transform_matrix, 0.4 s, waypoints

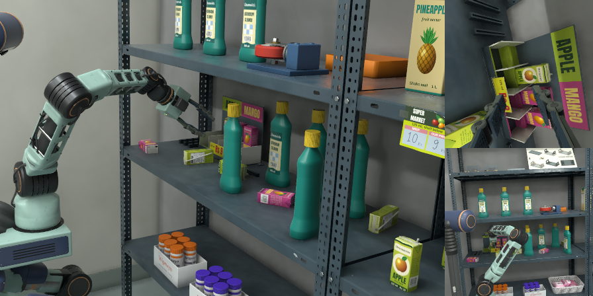R 591 -17 122, 81 8 -58, 58 6 81, 52. Base. Camera -351 -1632 532, 52 82 -25, 85 -53 3
matrix: -0.098 0.580 0.809 0.591 0.995 0.059 0.079 -0.017 -0.002 0.812 -0.583 0.122; gripper: 0.052
base: 0.000 0.000 0.000

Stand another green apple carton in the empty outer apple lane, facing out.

matrix: -0.345 0.549 0.762 0.566 0.873 0.486 0.045 -0.027 -0.345 0.680 -0.646 0.112; gripper: 0.053
